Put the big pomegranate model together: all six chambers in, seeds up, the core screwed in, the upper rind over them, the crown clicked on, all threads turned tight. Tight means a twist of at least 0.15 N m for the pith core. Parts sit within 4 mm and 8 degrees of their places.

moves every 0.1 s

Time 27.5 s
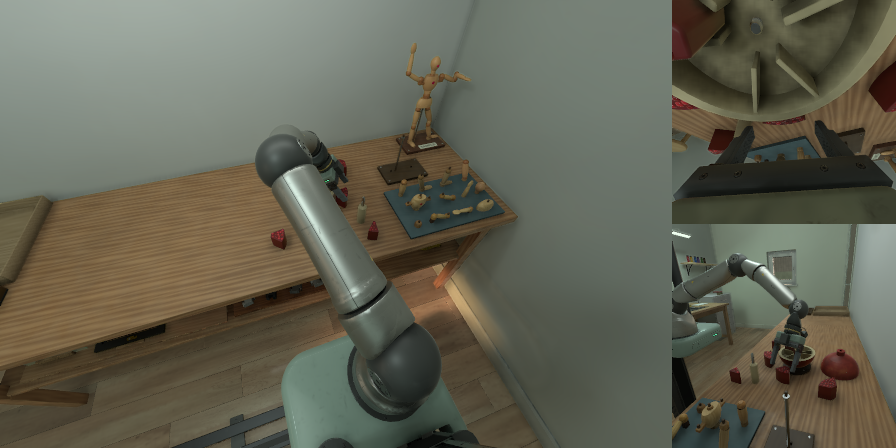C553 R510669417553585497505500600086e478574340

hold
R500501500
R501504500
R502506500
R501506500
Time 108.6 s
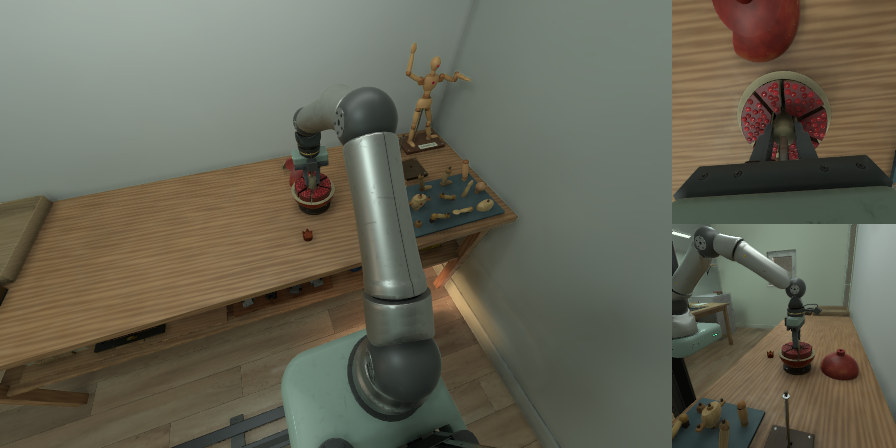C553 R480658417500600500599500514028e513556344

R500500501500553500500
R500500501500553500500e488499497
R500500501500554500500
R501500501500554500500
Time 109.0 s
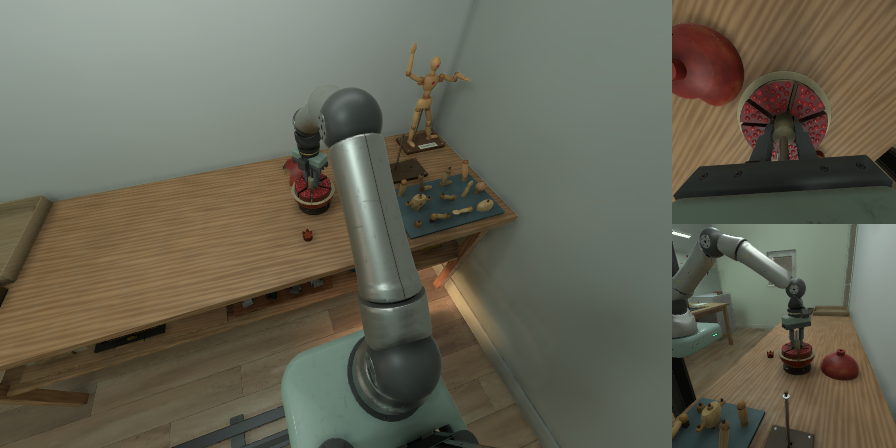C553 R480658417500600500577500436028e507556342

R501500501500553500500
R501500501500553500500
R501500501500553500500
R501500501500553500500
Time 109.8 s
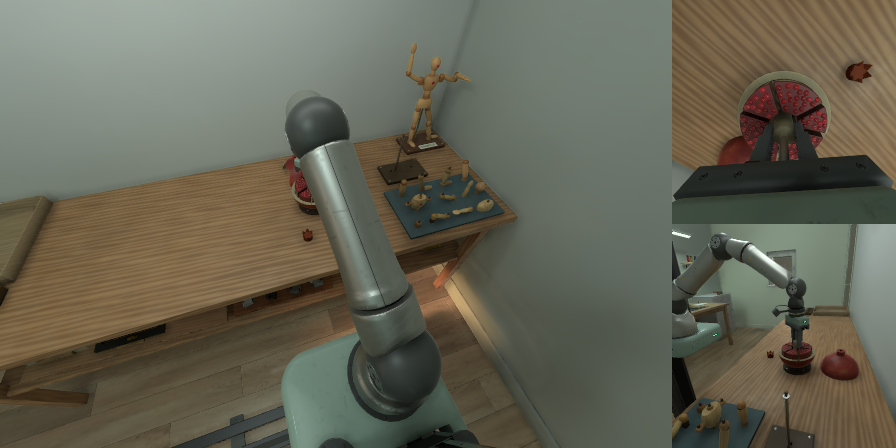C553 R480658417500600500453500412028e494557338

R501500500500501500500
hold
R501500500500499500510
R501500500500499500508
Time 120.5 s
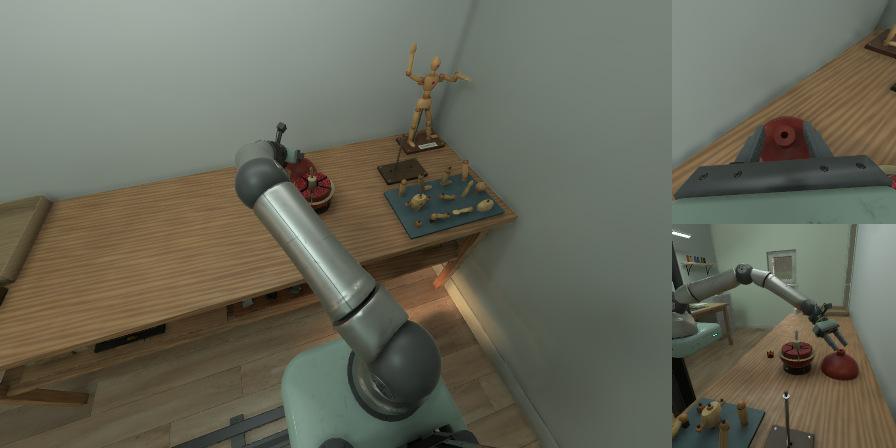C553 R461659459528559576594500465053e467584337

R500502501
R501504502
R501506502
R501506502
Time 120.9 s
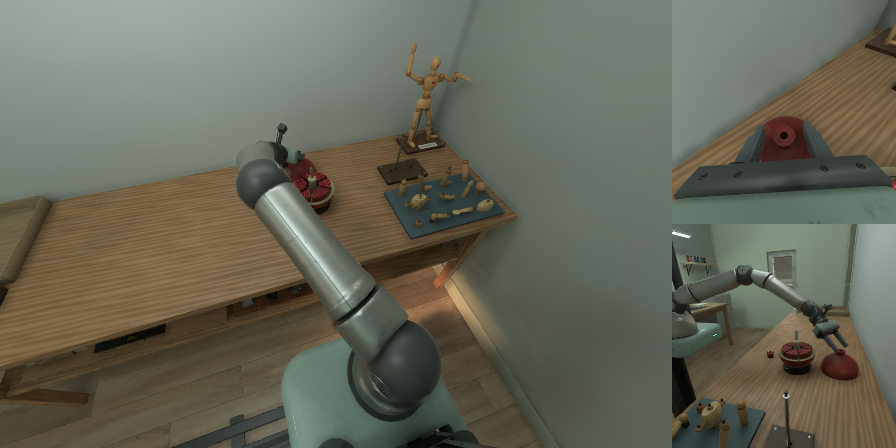C553 R462660459528559576594500465053e468585337

R501505502
R501505502
R500505501
R500505501
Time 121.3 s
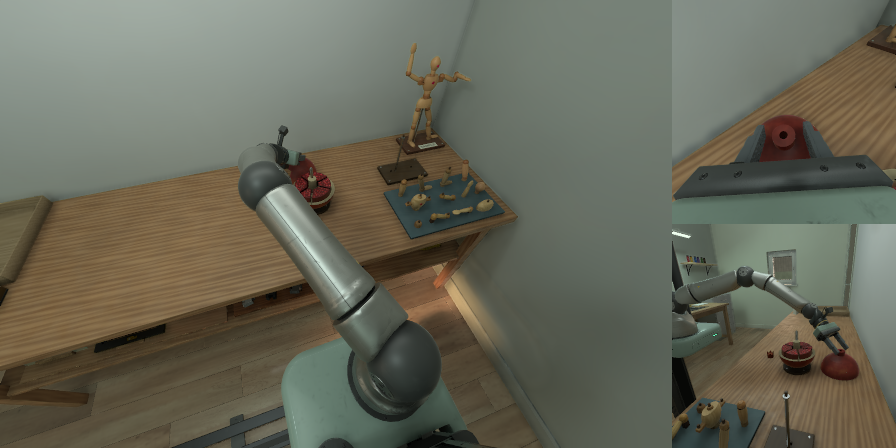C553 R462662460528559576594500465053e468587338

R500505502
R501504502
hold
hold
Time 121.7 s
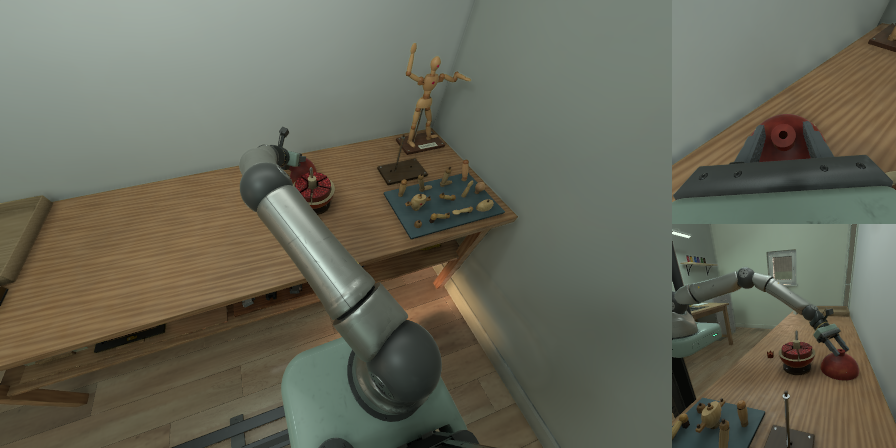C553 R462664461528559576594500465053e468588339

hold
R500500500500500500460
R500500500500500500460
R500500500500500500460
R500500500500500500468
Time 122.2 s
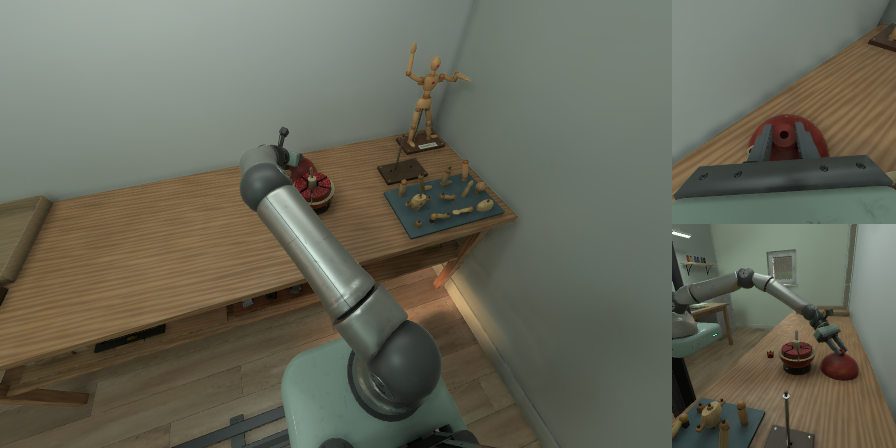C553 R462664461528559576594500465032e468588339

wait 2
R500498500
R500493500
R500482500
R500472499
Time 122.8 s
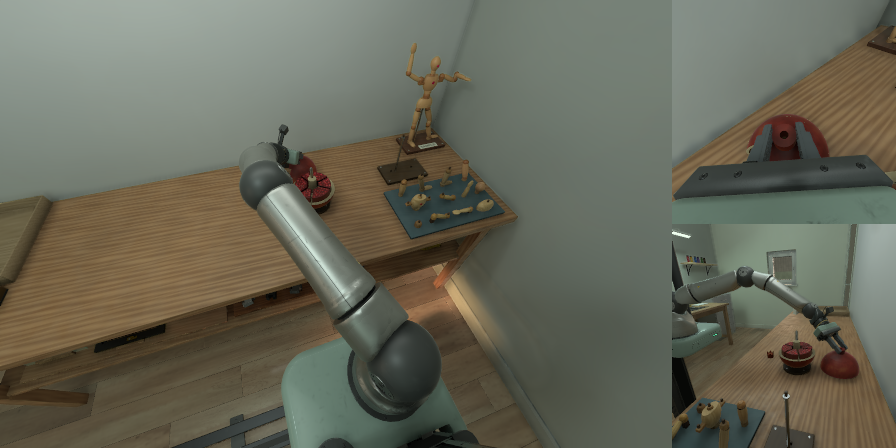C553 R462660461528559576594500465032e468586338

R500467498500496500500
R500466497500491500500
R499467497500487500500
R499469496500484500500
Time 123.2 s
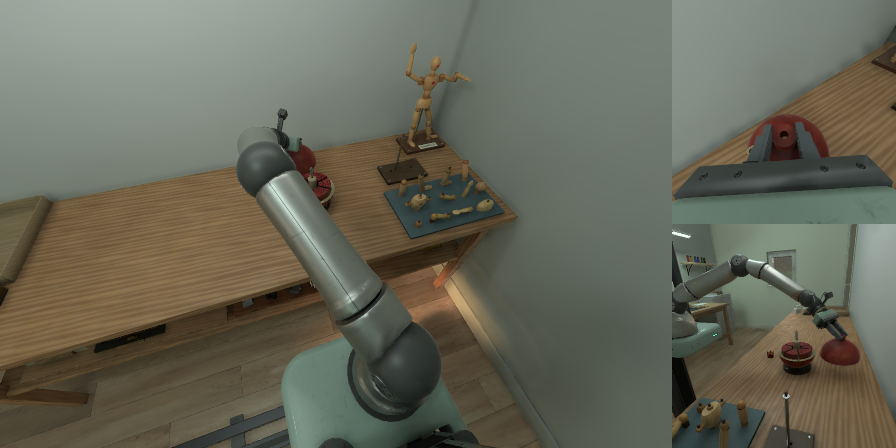C553 R462646460519559579597500477032e472572335

R501470495500483500500
R502470493500482500500
R502471491500482500500
R503473489500483500500
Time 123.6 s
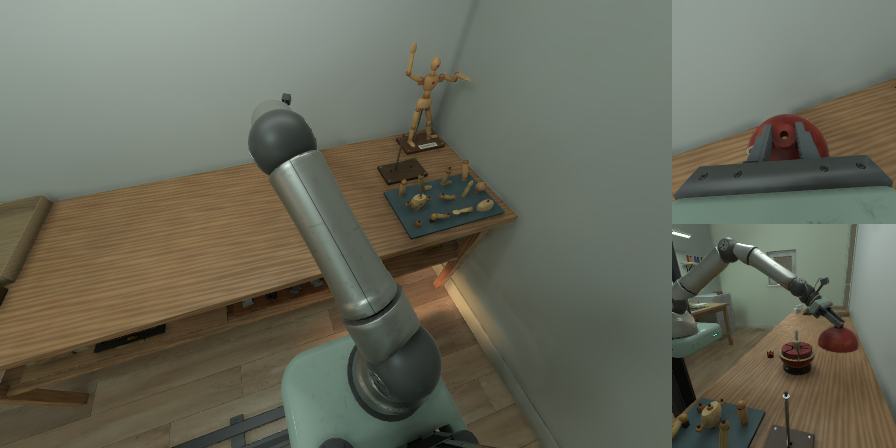C553 R462633457497559581600500504032e483556331

R504474486500482500500
R506476484500482500500
R507478482500483500500
R507482481499484500500
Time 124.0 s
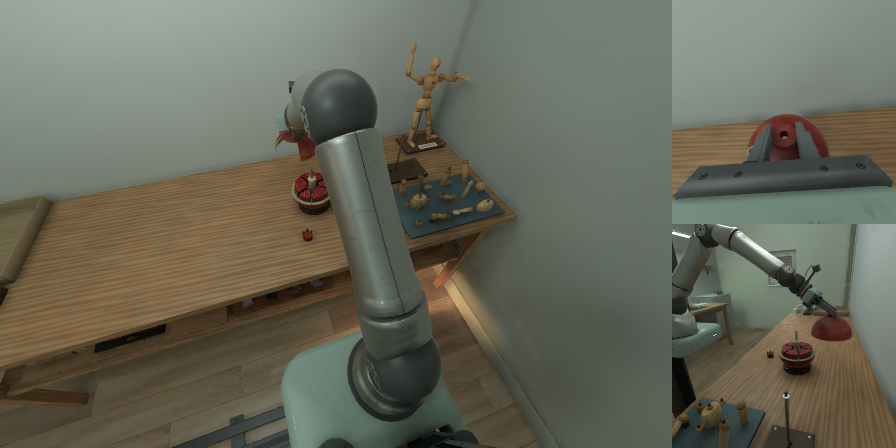C553 R465622450475559577595500531032e506544330

R508486480499485500500
R510489480500485500500
R510493478500484500500e566503502
R512496476500484501500
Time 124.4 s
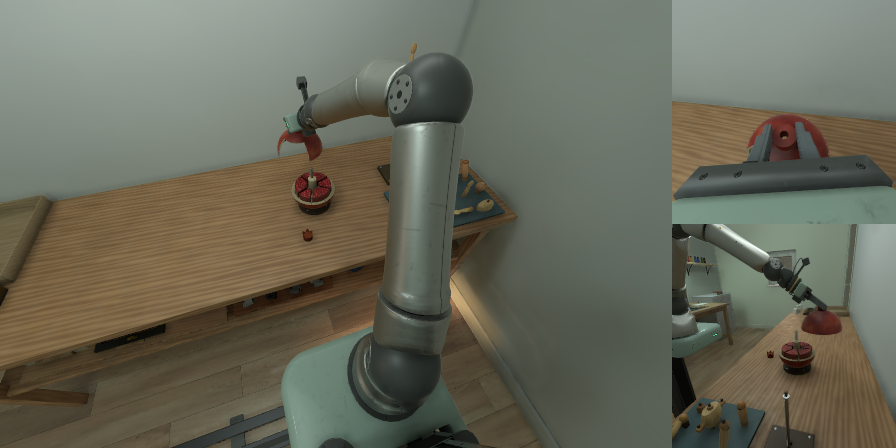C553 R469617440459560569585499552032e534541330

R512500473500483501500
R512504473500482500500
R513509474499482501500
R512514475499482501500
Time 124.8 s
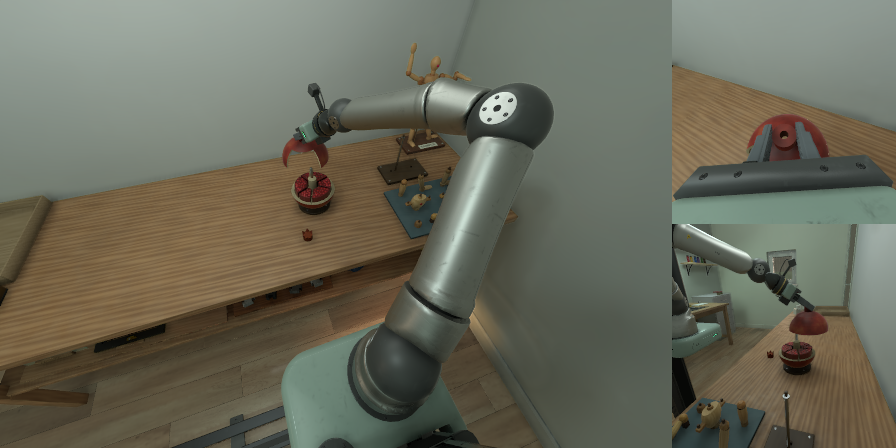C553 R474619428442560555568499573032e565552332

R511518477500482501500
R509522480500483501500
R507524485499485501500
R504524491499490500500
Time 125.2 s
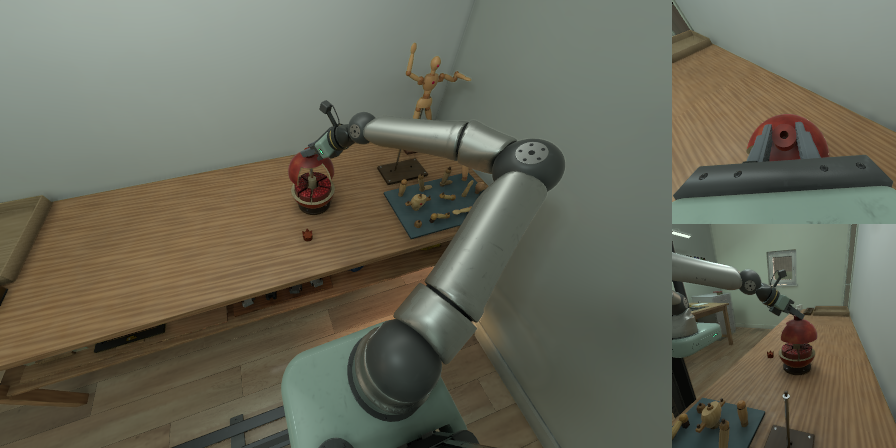C553 R478627419429559539548500588032e585576336

R501520496500495500500
R500512498
R501506500
R500502500
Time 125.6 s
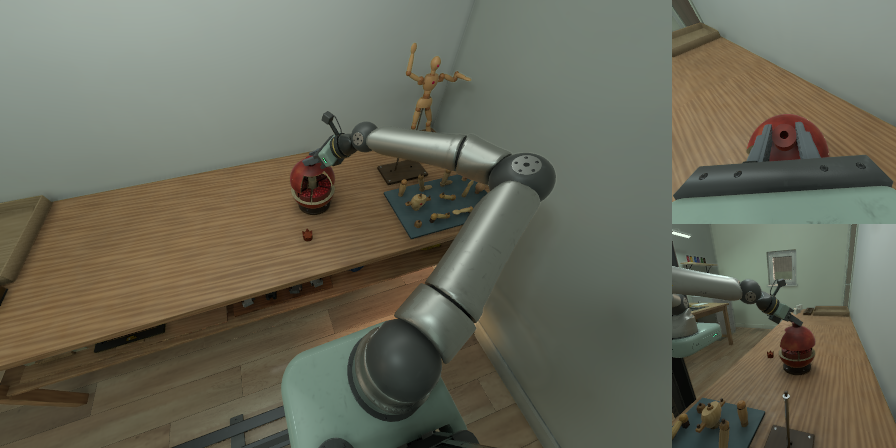C553 R478634418428559535544499590032e587582338

hold
hold
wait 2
R500500500
R500502499
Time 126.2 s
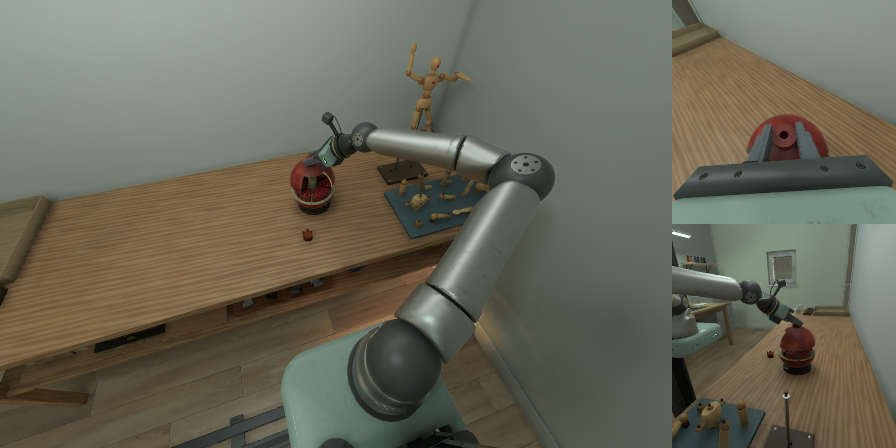C553 R478634418428559535544500590032e586582338

R500505499500500501500
R500507500
R500509500500499501500
R500509500
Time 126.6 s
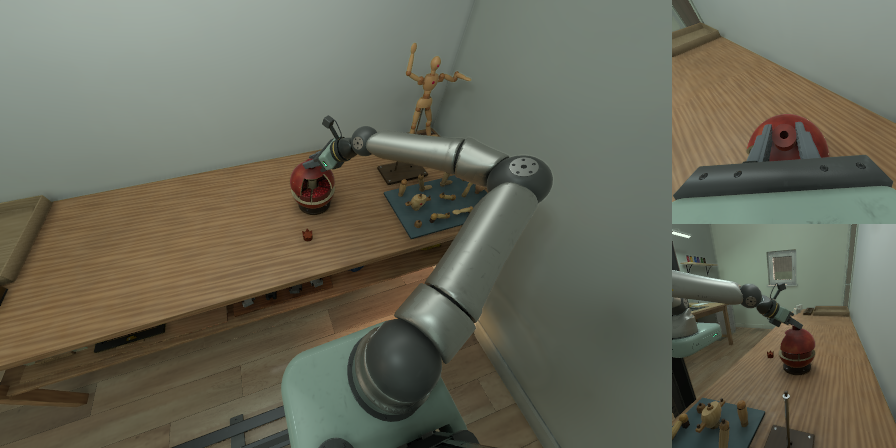C553 R478637418427558535543500590032e587584338

R501509500
R500508500
R500508500
R500508500
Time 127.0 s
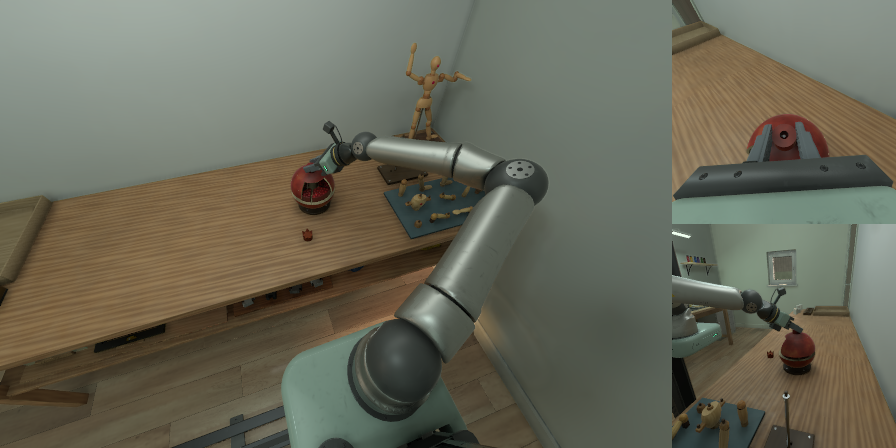C553 R478641418426558535543500590032e587586339

R500509499
R500508499
R500506500
R500503500
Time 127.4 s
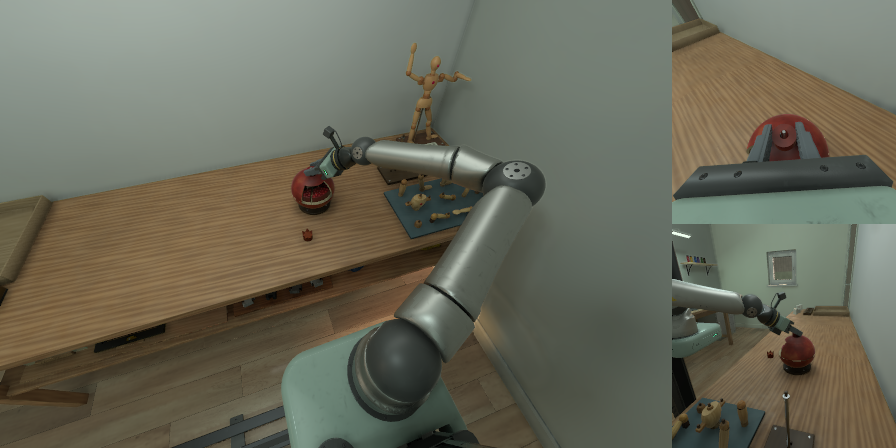C553 R478644418426558535543500590032e587588340

R500501500
hold
hold
R500500500500500501520
hold
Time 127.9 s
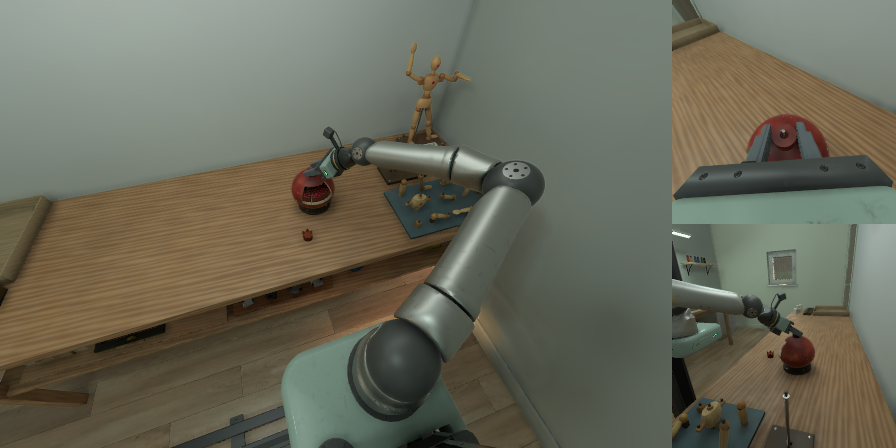C553 R478645418426558535543500590049e587588340

hold
hold
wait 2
R500497500
R500493499
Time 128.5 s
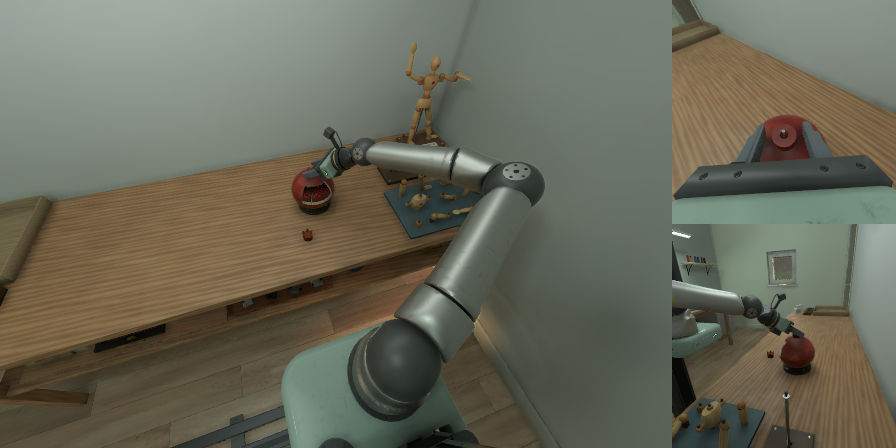C553 R478644418426558535543500590052e587588340

R500484496500503499500
R500477492500507499504
R499485484500510499500e483444483
R498500478499511498500
